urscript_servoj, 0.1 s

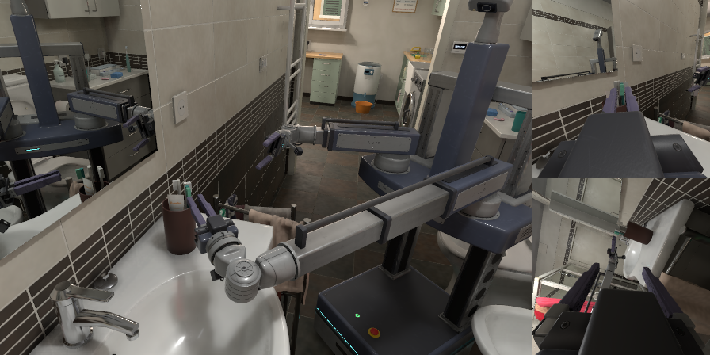R joints 34 2 11 90 -70 -15, 585 -266 139, 81 58 0, 15 -20 -97, 80. L joints 3 225 227 100 -93 -90, 902 -24 180, 0 -98 17, -100 0 0, 14. Torso joints 520. Camera 1114 624 592, -46 -76 -46, -86 50 4
servoj([0.6014, 0.002, 0.011, 1.5706, -1.2229, -0.2540]) # right
rq_move(0) # right
servoj([0.0475, 0.225, 0.227, 1.7468, -1.6148, -1.5647]) # left
rq_move(210) # left
set_torso([0.520])

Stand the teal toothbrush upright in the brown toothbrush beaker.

servoj([0.0931, 0.228, 0.229, 1.7468, -1.6682, -1.5546]) # left
rq_move(83) # left
